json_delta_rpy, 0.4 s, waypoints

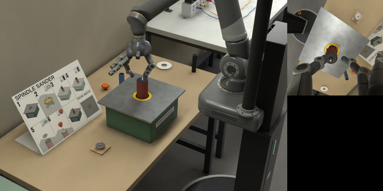R 485 105 1017, 0 1 -100, 89 45 1, 39, tips 0 -33 176, 30 124 158, 0 29 178, -30 125 157. Base. Camera -483 1661 2119, 43 -71 -56, -86 -52 0

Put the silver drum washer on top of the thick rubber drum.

{"arm": {"position": {"x": 18.9, "y": 86.2, "z": -23.8}, "rotation": {"roll": -0.1, "pitch": 0.3, "yaw": 0.0}, "grip": 0.18, "thumb": {"thumb_x": 0.0, "thumb_y": 6.6, "thumb_z": -0.9}, "index": {"index_x": 0.0, "index_y": 1.0, "index_z": -1.0}, "middle": {"middle_x": 0.0, "middle_y": -7.4, "middle_z": -1.2}, "ring": {"ring_x": 0.0, "ring_y": 0.0, "ring_z": -1.0}}, "base": {"forward": 0.2, "left": 0.0, "turn_left": 0.0}}
